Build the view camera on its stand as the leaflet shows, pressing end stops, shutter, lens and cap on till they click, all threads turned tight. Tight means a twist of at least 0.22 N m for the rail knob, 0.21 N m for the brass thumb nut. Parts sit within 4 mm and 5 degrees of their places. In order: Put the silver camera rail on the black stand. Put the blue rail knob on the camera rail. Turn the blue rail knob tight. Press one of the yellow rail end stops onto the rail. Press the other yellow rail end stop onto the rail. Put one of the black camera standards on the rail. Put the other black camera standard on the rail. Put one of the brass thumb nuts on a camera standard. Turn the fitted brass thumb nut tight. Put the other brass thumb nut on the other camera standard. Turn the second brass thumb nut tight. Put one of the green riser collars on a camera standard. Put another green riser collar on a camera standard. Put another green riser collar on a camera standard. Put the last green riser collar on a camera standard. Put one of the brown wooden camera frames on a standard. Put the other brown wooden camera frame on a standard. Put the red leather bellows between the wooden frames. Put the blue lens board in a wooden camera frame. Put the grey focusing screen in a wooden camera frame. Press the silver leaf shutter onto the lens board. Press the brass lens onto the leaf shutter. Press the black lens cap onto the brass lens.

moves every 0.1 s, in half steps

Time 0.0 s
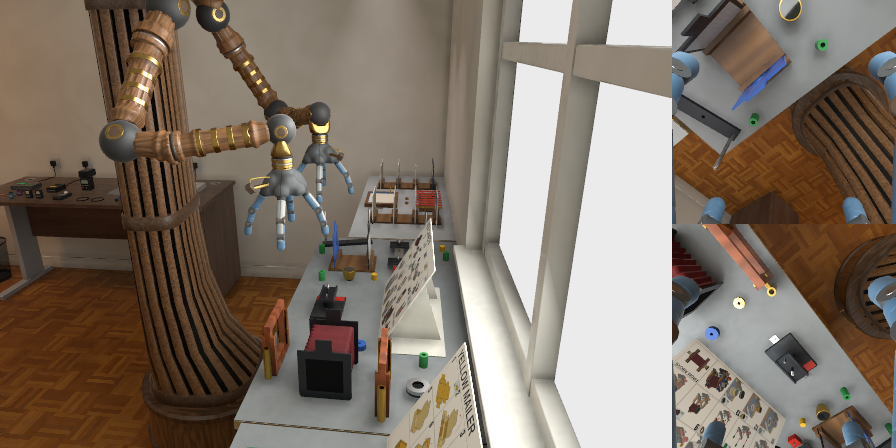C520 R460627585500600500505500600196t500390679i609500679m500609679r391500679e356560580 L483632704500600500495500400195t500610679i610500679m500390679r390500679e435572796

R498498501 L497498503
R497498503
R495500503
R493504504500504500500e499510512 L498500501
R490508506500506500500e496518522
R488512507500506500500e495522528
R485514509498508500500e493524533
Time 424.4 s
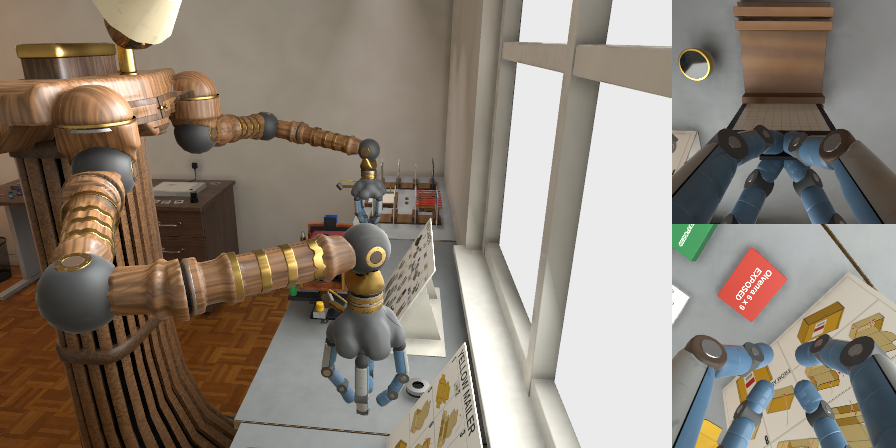C520 R506650435500600500599500484037t500472679i528500679m500528679r472500679e405581406 L527665704500600500439499580003t500510679i511500678m498487678r487498678e429576736

L496430499t500478485m504528480r530504478
L498426500e501458502
L498426500e504456501
L499426498e502462500
Re506498501 L496418493498492500500i470500478m505528481r530506479e504460499
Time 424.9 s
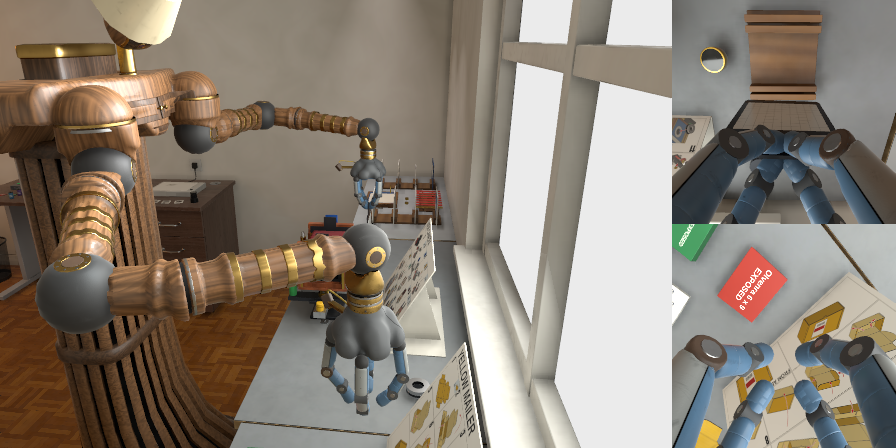C520 R506650435500600500599500484037t500472679i528500679m500528679r472500679e405581406 L526646704500600500439500580003t500510679i510501678m498488677r488497678e427565737

L492408483498484500500e502452499
Re505506503 L484406467500478502500e505452495
L479408451500474502500r529507480e508450494
L475416438500472502500e510454492
L471422429500470502500e511452490
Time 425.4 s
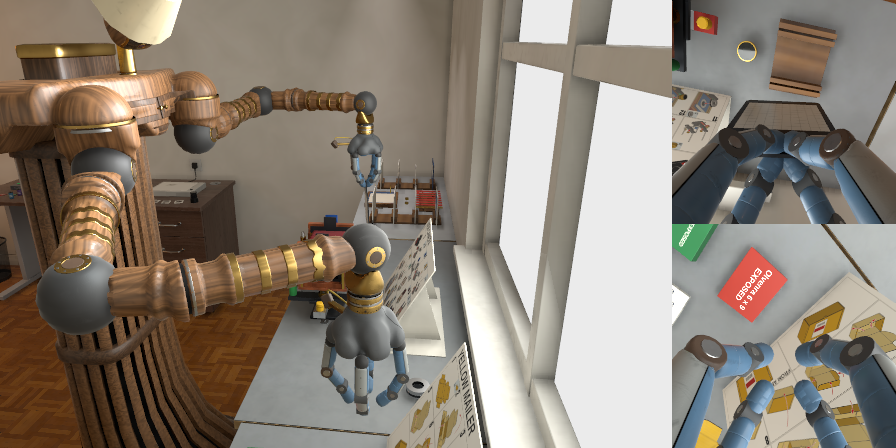C520 R506650435500600500599500484037t500472679i528500679m500528679r472500679e405581406 L522621694500600500424500565003t500510679i510501678m499488677r488497678e427552736

L468432422498470501500e513456489
L466438417498470501500e516458487
L464440414498468501500i470498478m505527482r528508480e520458485
L464446414498468501500e521458483
L463450412498470501500e524458479
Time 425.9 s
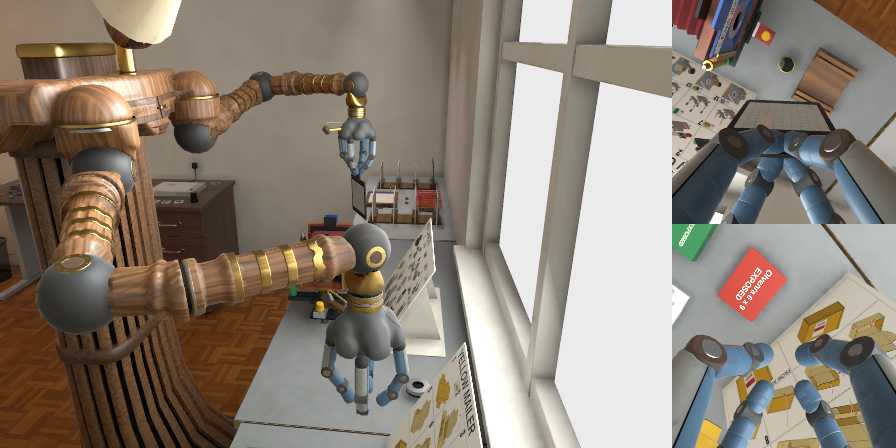C520 R506650435500600500599500484037t500472679i528500679m500528679r472500679e405581406 L514605671500600500408500539003t500510679i510501678m499488677r488498678e429539733

L463452410498470501500e529456476
L462454408498468501500t499477485m506526482r528509480e532454473
L462458408498468501500e533452469
L462462406498468501500e538460466
L462464406498468501500e551490470
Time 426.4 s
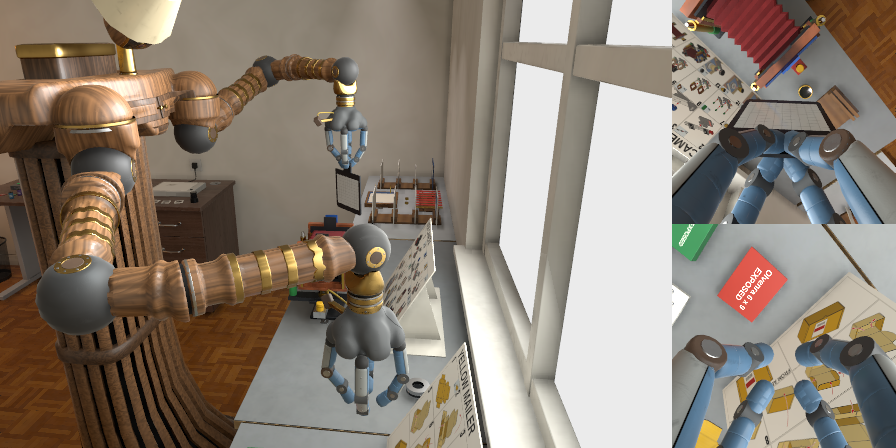C520 R506650435500600500599500484037t500472679i528500679m500528679r472500679e405581406 L504593646500600500401500510003t500510679i510501678m499488677r488498678e436525726

L460468405498468501500e556490467
L460472405498468501500t499477484m507526482r528510480e561494464
L459476403498466501500e565494457
L459482401497466503500e573502451
L461488403498464501500e571502448
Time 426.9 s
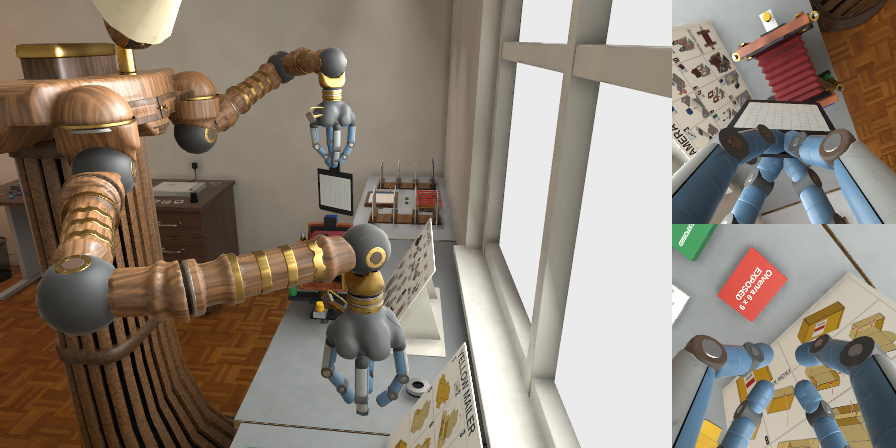C520 R506650435500600500599500484037t500472679i528500679m500528679r472500679e405581406 L493586619499600499402499479003t500510679i510501678m499488677r488498678e452523715

L460498405498464501500t499477484i470497477r528511480e574510445
L463510412498464501500e572512444
L467526421498466501500e570524446
L472544439498468501500t499477484m508525483r527512481e563542456
L480558458498474501500
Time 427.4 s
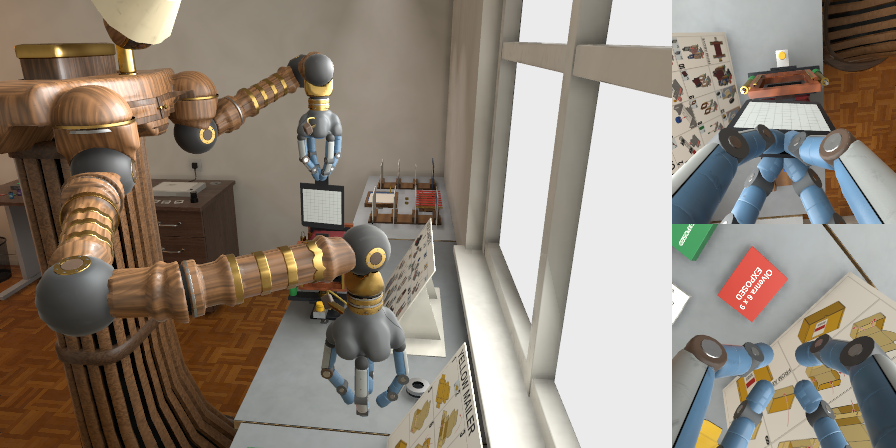C520 R506651435500600500599500484037t500472679i528500679m500528679r472500679e405581406 L485592596499600499415498448003t500510679i510501678m499488677r488498678e470527701

L489558479498482501500
L493548494498490500500
L496526501
L497506503
Lt499476484i469496477r527513481
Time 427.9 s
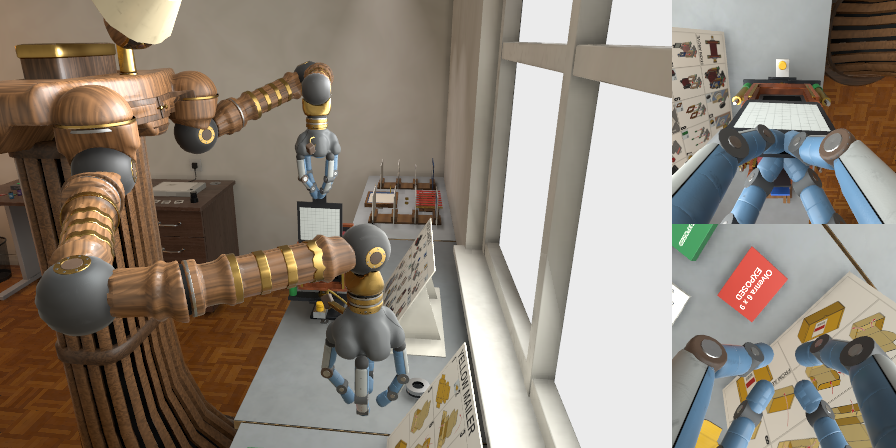C520 R506650435500600500599500484037t500472679i528500679m500528679r472500679e405581406 L483602593499600498420498440003t500510679i510501678m499488677r488498678e474531698

hold
hold
hold
L499500506t499476484m509524484r527514481
Lt499476484i469495477
Lt499476484r527515481
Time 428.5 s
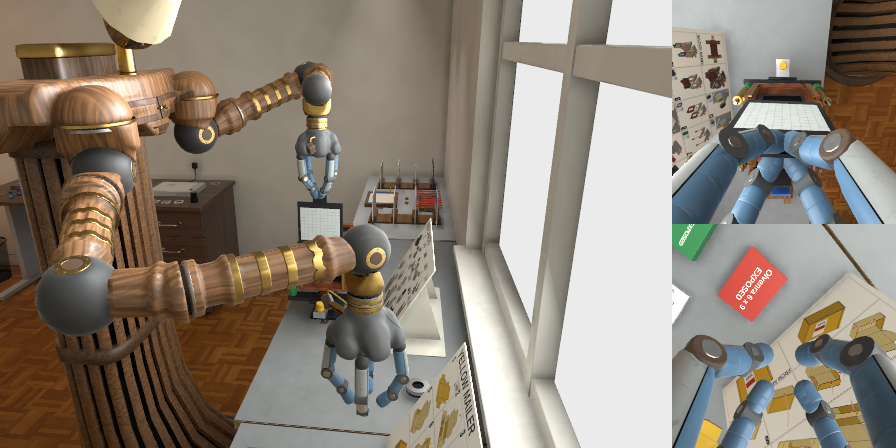C520 R506651435500600500599500484037t500472679i528500679m500528679r472500679e405581406 L483602593499600498420498440003t500510679i510501678m499488677r488498678e473531699

L499498504t499476483
Lt499476483
Lt499476483m510524484
L498502501t499476483
L497506503498498500500t499476483r526516481
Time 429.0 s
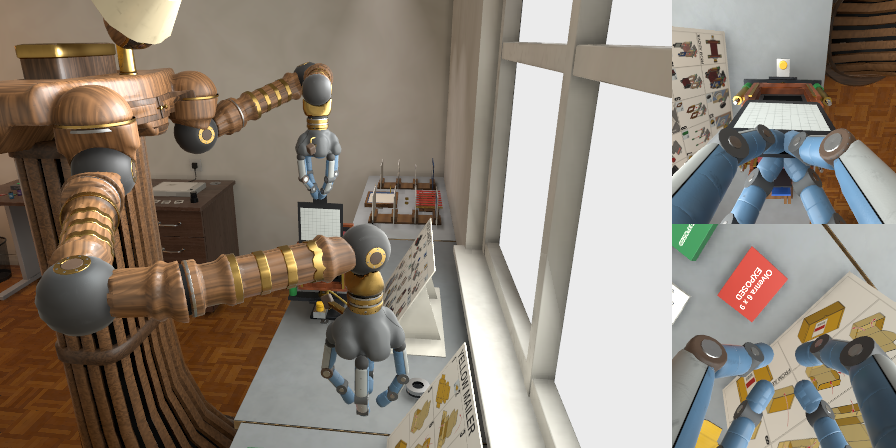C520 R506650435500600500599500484037t500472679i528500679m500528679r472500679e405581406 L484603593499600498420498440003t500510679i510501678m499488677r488498678e473531699

L497508505t499476483
L497508505497498497500t499476483
L497510505497498497500t499476483
L499510506t499476483
L499508506t499476483
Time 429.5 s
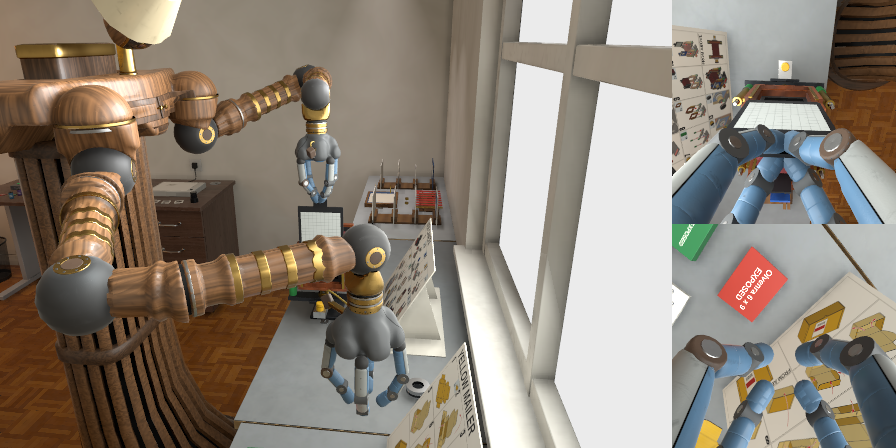C520 R506650435500600500599500484037t500472679i528500679m500528679r472500679e405581406 L484606594500600496421497439003t500510679i510501678m499488677r488498678e472534701

L499506506t499476483m511523484
L499508506t499476483i469494477
L499508506t498475483
L497508503t498475483
L497508503t498475483
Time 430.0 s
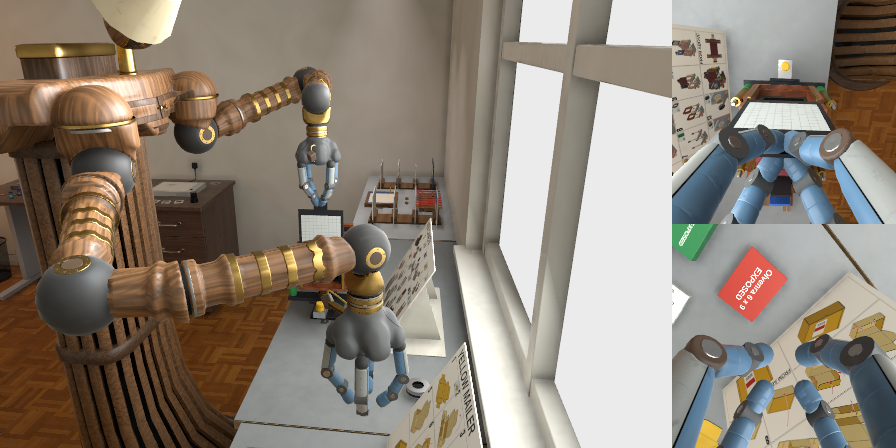C520 R506650435500600500599500484037t500472679i528500679m500528679r472500679e405581406 L484608595500600496421497439003t500510679i510501678m499488677r488498678e472535702

L498508501t498475483
L498508501t498475483
L498508501t498475483
L497506503t498475483m512523485
L499506504t498475483
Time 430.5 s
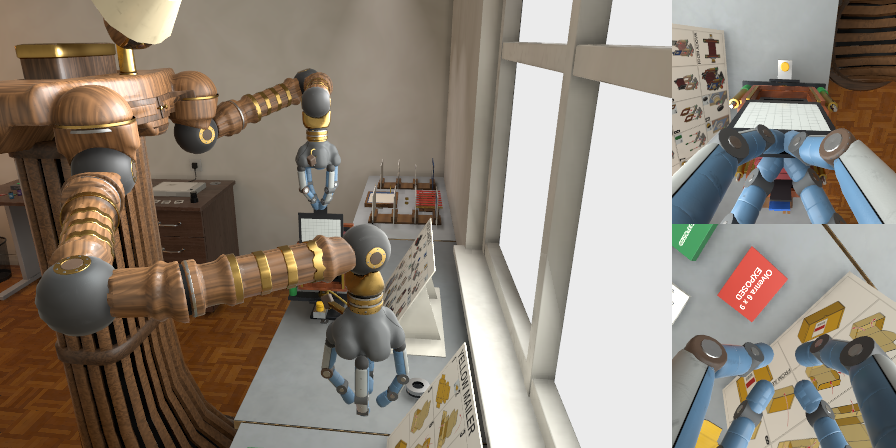C520 R506651435500600500599500484037t500472679i528500679m500528679r472500679e405581406 L483611595500600496421497439003t500510679i510501678m499488677r488498678e473537702

L499508504t498475483r526516482
L498508501t498475483
L498508501t498475483
L498506501t498475483
Lt498475483e500496498
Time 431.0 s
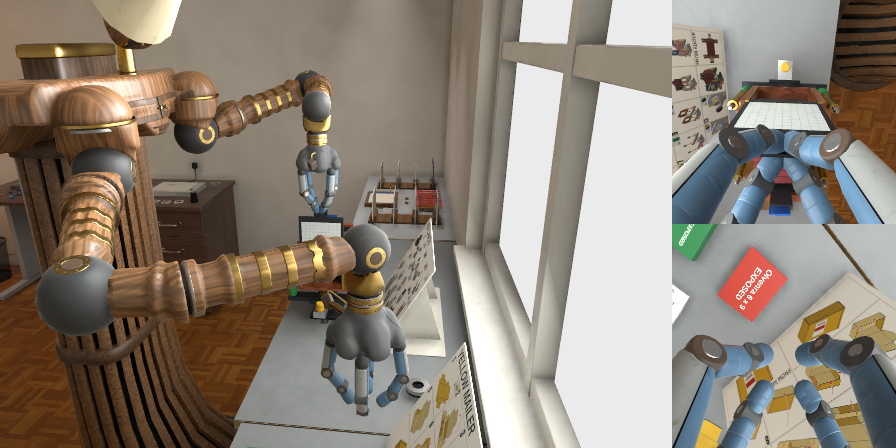C520 R506651435500600500599500484037t500472679i528500679m500528679r472500679e405581406 L484613595500600496421497439003t500510679i510501678m499488678r488498678e473538702

Lt498475483
L497498503t498475483
Lt498475483
L498506501t498475483m513523485
L498522500t498475483
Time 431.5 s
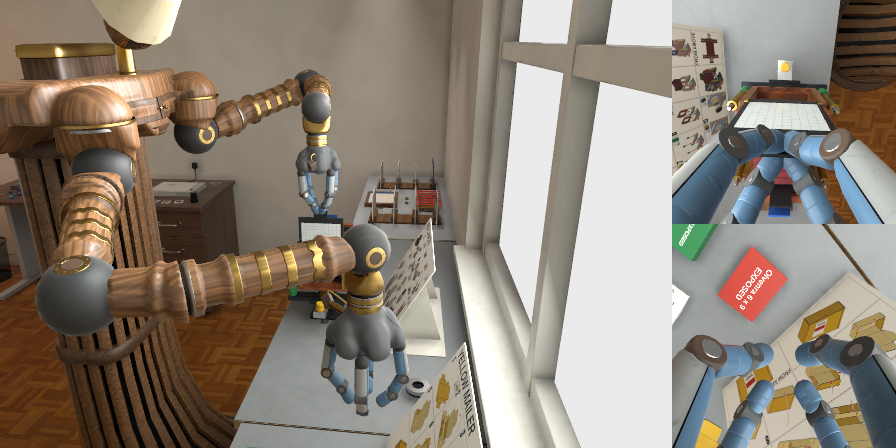C520 R506650435500600500599500484037t500472679i528500679m500528679r472500679e405581406 L483615595500600496421497439003t500510679i510501678m499488678r488498678e473538702

L497532497504500499500t498475483
L496528499511500499500t498475482m513523484
L498522500516500496500t498475482
L499524498520500495500t498475482
L497526497522500495500t498475482
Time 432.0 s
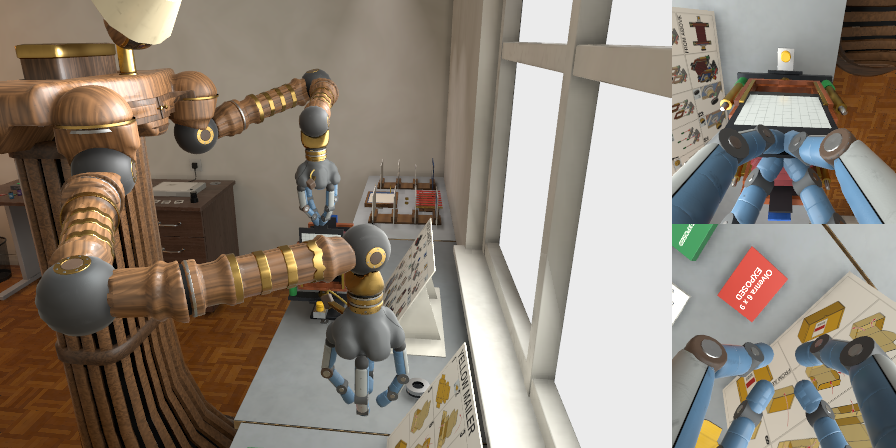C520 R506650435500600500599500484037t500472679i528500679m500528679r472500679e405581406 L483623594502600509421507439003t500510679i510501678m499488678r488498678e480537693

L497526497519500497500t498475482
L496526499519500497500t498475483
L498528501522500495500t498475483i469493477m514523484
L498526501522500495500t498475483i470499478m513521486r525515482
L498524500519500497500t498475483i469496477m514523484r526516481e529496437
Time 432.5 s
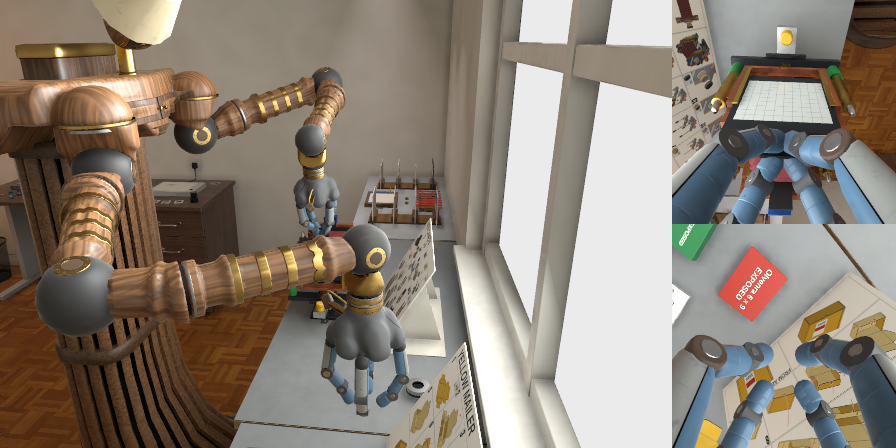C520 R506651435500600500599500484037t500472679i528500679m500528679r472500679e405581406 L483631594505596527421520441003t500510679i511502678m499487678r488498679e489535677

L498522501517500498500t498475483r527516481e523498442
L497520503t498475483e516504463
L497520505t498475483m515524483
L497518505502498499500t498475483r527516480
L497516505t499486492i482497489m507514492r516508490
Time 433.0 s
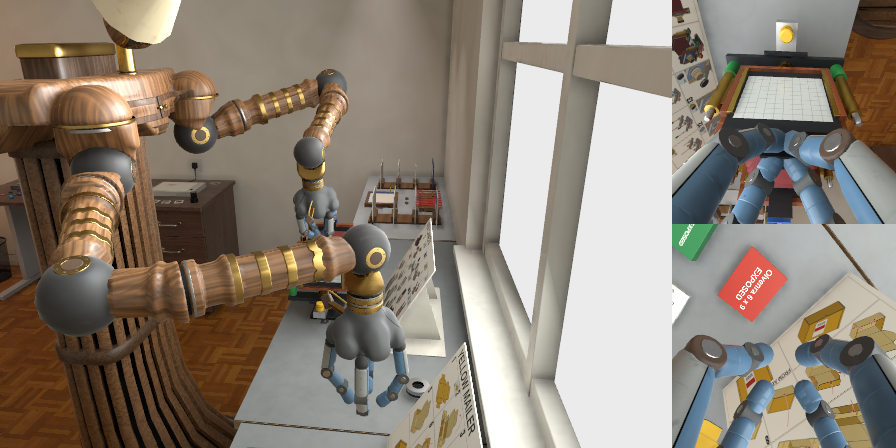C520 R506650435500600500599500484037t500472679i528500679m500528679r472500679e405581406 L483636594506595531422524442004t500510679i511502678m498487679r487498679e492536670

Lt500499499i498500499m501501499r502501499
L500502500t500501500i501500500m500499500r499500500
L500502500t500501500i502500500m500498500r499501500
L498500500502500500500t500501499i502500499r498501499
L498494500t500502499i502500499m501498499r498501499
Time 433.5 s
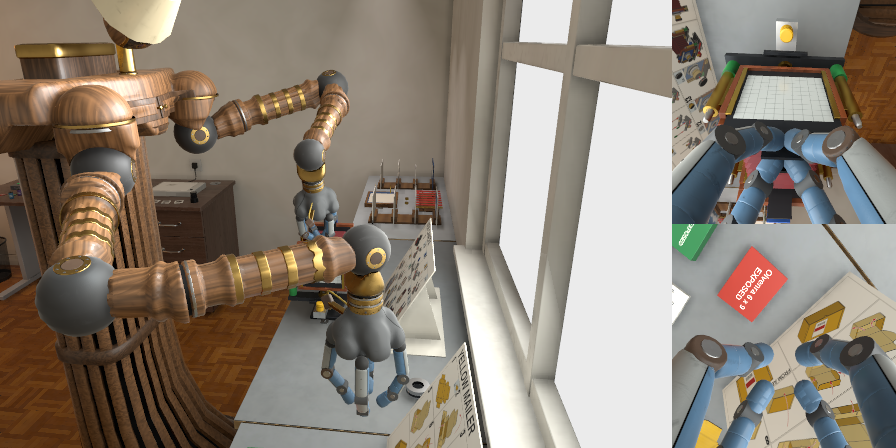C520 R506651435500600500599500484037t500472679i528500679m500528679r472500679e405581406 L483637593506594533422525443009t500513679i514501678m498484679r484497679e493537668

L498492500t500507499i505500500m502494500r495502499
Lt500507500i504499501m502494500r495503500
L496496501t500505500i504499501m502495500r496503500
Lt500501500m501499500r499502500
Lt500499500
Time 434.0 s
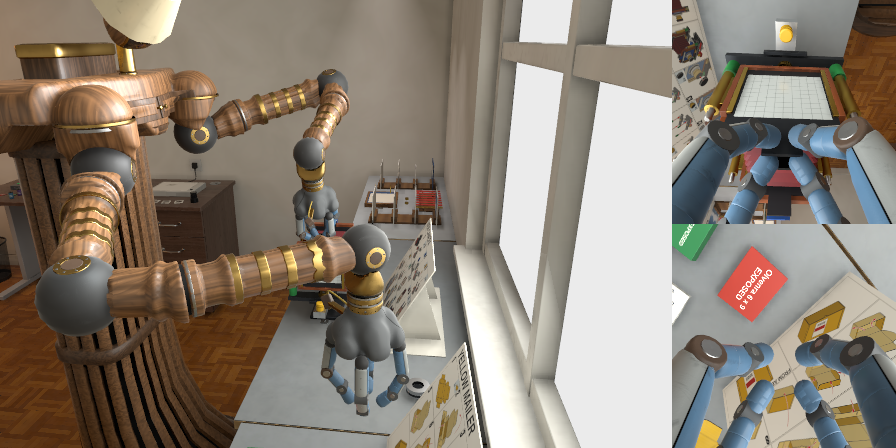C520 R506650435500600500599500484037t500472679i528500679m500528679r472500679e405581406 L483636593506594533422525443021t500520679i518500679m500479679r479500679e493536668

L500488502m500502500r502500500
L500464502m500502500
L501454496498500500500
L507464487496500501500
L522482472496500501500t500506500i506500500m500495500r495500500
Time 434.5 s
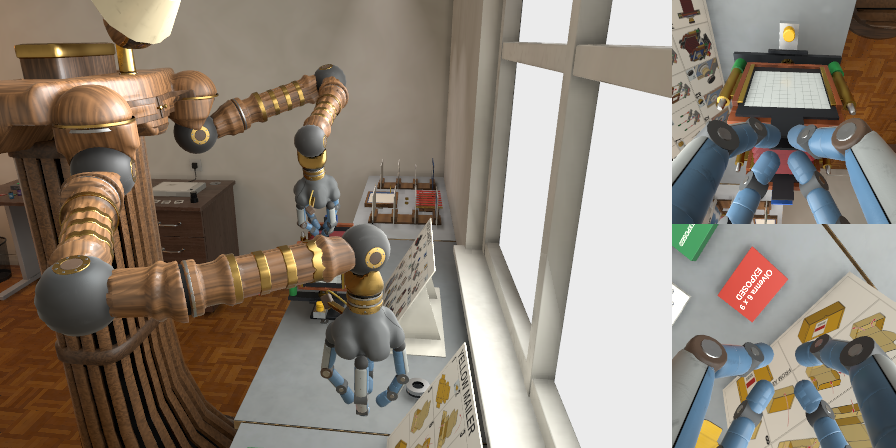C520 R506650435500600500599500484037t500472679i528500679m500528679r472500679e405581406 L485628590506595531422523442019t500519679i519500679m500481679r481500679e491532669

L537502454494500500500t500511500i511500500m500489500r489500500e514512471
L547518438491500502500t500516500i516500500m500484500r484500500e521526458
L553530429491502502500t500517500i518500500m500482500r482500500e525538451
L554538425491502502500t500517500i519500500m500481500r481500500e527544445
L555544423490502499500r487500500e525548442
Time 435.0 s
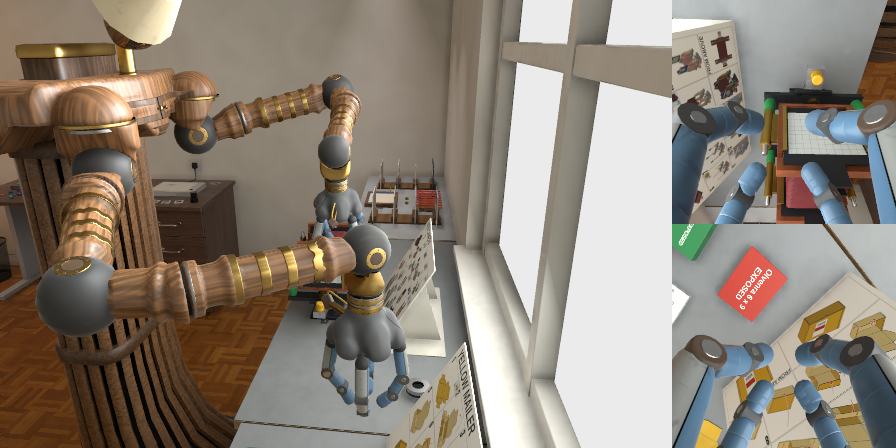C520 R506651435500600500599500484037t500472679i528500679m500528679r472500679e405581406 L499635571503597524421517441065t500543679i542500679m500458678r458500679e497540657

L554546425490502499500e522552446
L554546427490500499500e519550443
L554548427490500499500e515546440
L556550428490502498500
L554552427490502498500
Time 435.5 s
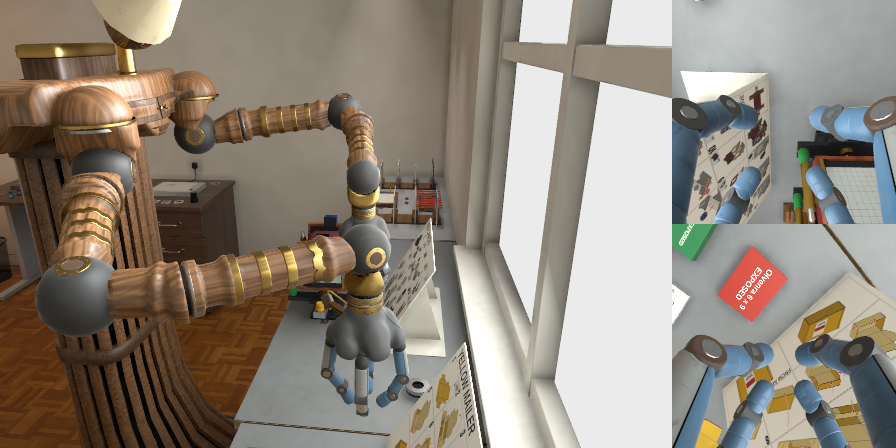C520 R506651435500600500599500484037t500472679i528500679m500528679r472500679e405581406 L515649550502598517420512441074t500546679i547500679m500453678r454500679e502552641

L551552429490502499500
L551554429490502499500
L553556429490502498500e501548430
Re508500502 L553556431490500498500e496548429
L551558430490500498500e493556430
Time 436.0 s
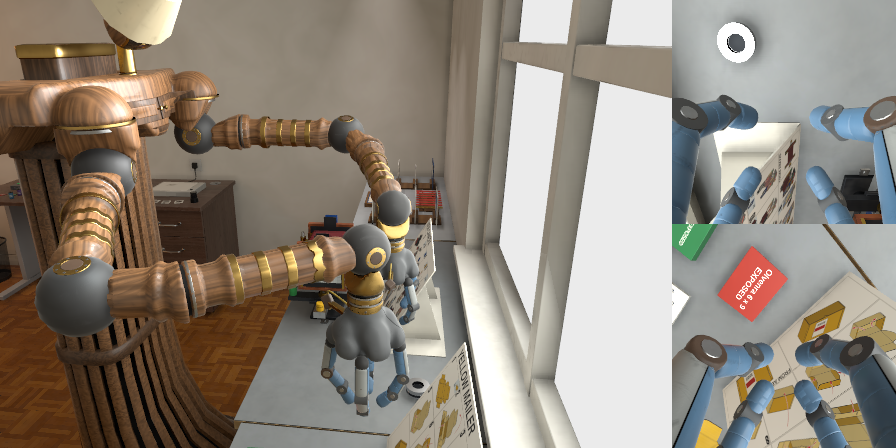C520 R506651435500600500599500484037t500472679i528500679m500528679r472500679e405581406 L530664530500599510420507440074t500546679i547500679m500453678r453500679e503566623

L550560432490502498500e488556425
L548562434490502499500e484556419
L545566439490502499500e478556424
L541574446490500498500e474562425
L532568457490500498500e473556437
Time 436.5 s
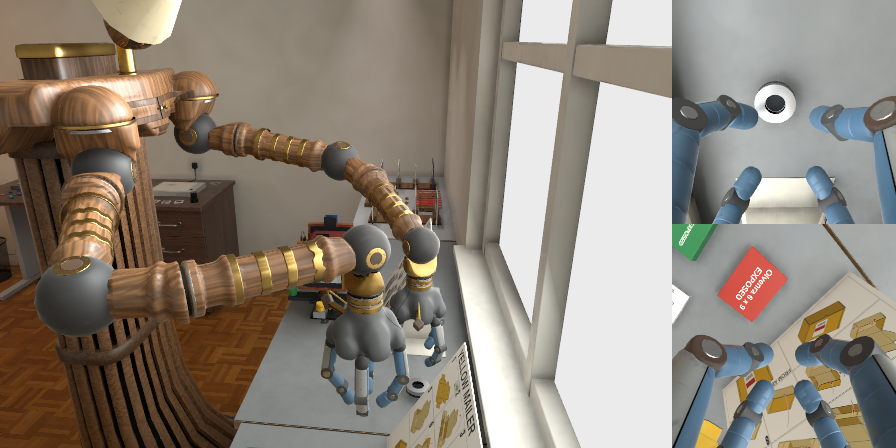C520 R506651435500600500599500484037t500472679i528500679m500528679r472500679e405581406 L542683512499600503420501441074t500546679i547500679m500453678r453500679e498581602

L516558477e477546459
L506542493495502497500e487532480
hold
L499502504
hold
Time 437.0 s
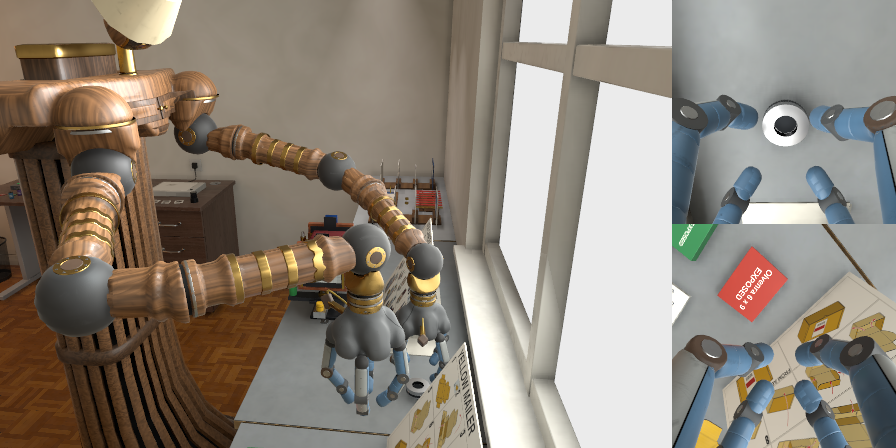C520 R506650435500600500599500484037t500472679i528500679m500528679r472500679e405581406 L544690510500600500419500441074t500546679i547500679m500453678r453500679e495587597

hold
L495522503
L495544505
L495548503
L497536503
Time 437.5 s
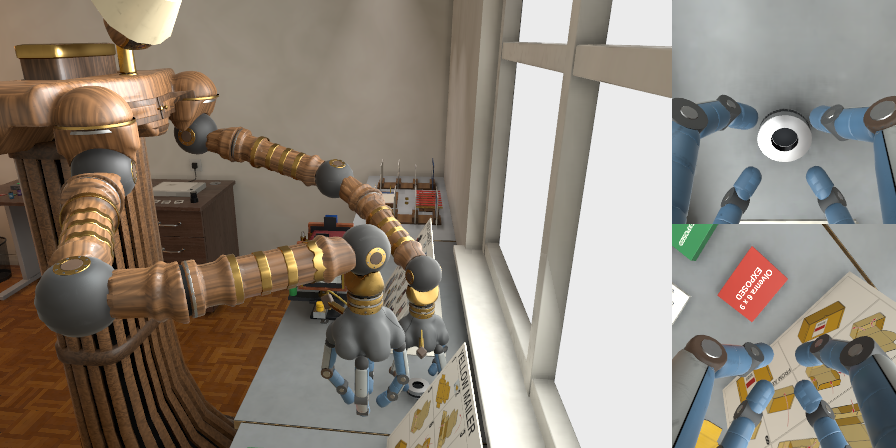C520 R506651435500600500599500484037t500472679i528500679m500528679r472500679e405581406 L544699510500600500419500441074t500546679i547500679m500453678r453500679e493592596

L495530503
L498526501
L498516501
hold
hold
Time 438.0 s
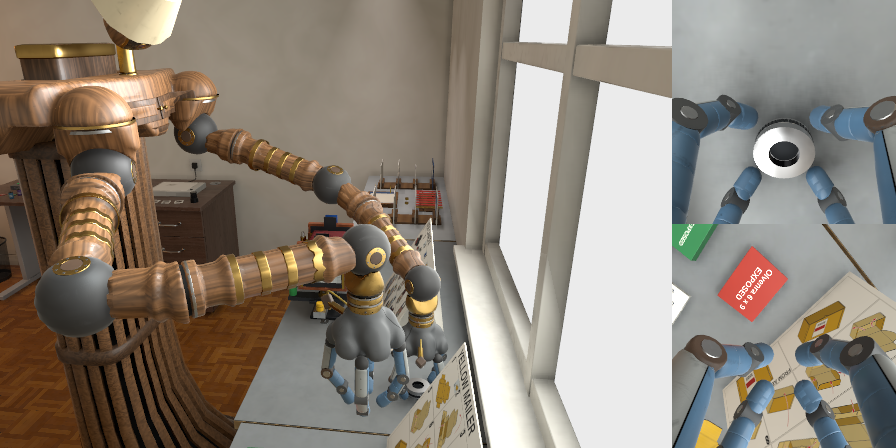C520 R506651435500600500599500484037t500472679i528500679m500528679r472500679e405581406 L544704510500600500419500441074t500546679i547500679m500453678r453500679e492596594

Lt500498500i498500500m500502500r503500500
Lt500492500i492500500m500507500r508500500
Lt500489500i488500500m500511500r512500500
Lt500489500i488500500m500511500r512500500
Lt500488500i488500500m500511500r512500500
